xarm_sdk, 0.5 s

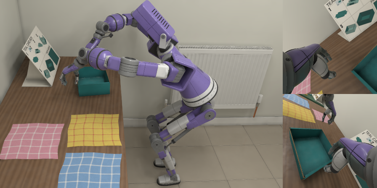R 569 -185 150, 0 0 -100, 71 71 1, 43, tips 15 18 124, 21 76 125, 4 76 125, -13 77 122. L 689 104 134, -1 -1 -100, -100 9 1, 44, tips 15 -17 124, 21 -76 126, 4 -76 125, -12 -76 121. Base. Camera 471 1662 1051, -11 -84 -54, -99 9 6
right.set_servo_cartesian([568.6, -184.6, 149.9, 179.6, 0.0, 135.0])
right.set_gripper_position(384)
right.move_thumb(15.2, 17.5, 124.0)
right.move_index(20.8, 75.8, 124.9)
right.move_middle(3.8, 75.9, 125.0)
right.move_ring(-12.8, 77.2, 121.9)
left.set_servo_cartesian([688.5, 103.7, 134.0, 179.6, -0.5, -95.1])
left.set_gripper_position(388)
left.move_thumb(15.3, -17.4, 124.4)
left.move_index(20.7, -76.1, 125.7)
left.move_middle(3.8, -76.3, 125.3)
left.move_ring(-12.4, -76.2, 121.2)
base.move(0.0, 0.0, 0.0)

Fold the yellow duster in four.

right.set_servo_cartesian([568.4, -184.7, 150.0, 179.6, 0.0, 135.0])
right.move_thumb(15.3, 17.5, 124.0)
right.move_index(20.8, 76.5, 124.8)
right.move_middle(3.8, 76.2, 124.7)
left.set_servo_cartesian([698.9, 104.8, 133.8, 180.0, -0.2, -90.1])
left.move_thumb(15.4, -17.2, 124.4)
left.move_index(20.7, -76.3, 125.8)
left.move_middle(3.8, -76.3, 125.2)
left.move_ring(-12.3, -76.3, 121.2)
base.move(0.0, -0.1, 0.0)
